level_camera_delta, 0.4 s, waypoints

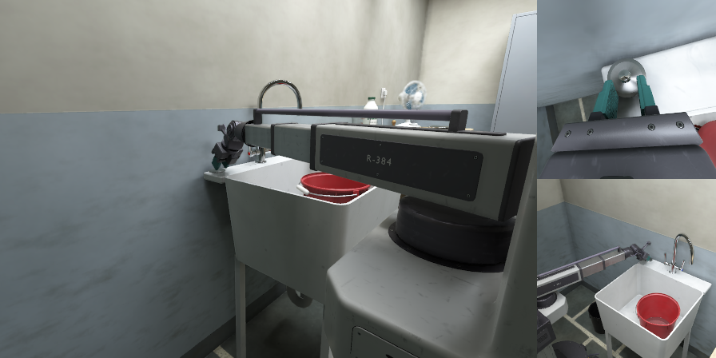R -189 216 1041, -48 72 51, 72 -1 69, 32. Base. Camera 560, 0 26 97, 100 1 0

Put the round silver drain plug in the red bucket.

R482503518498500499500
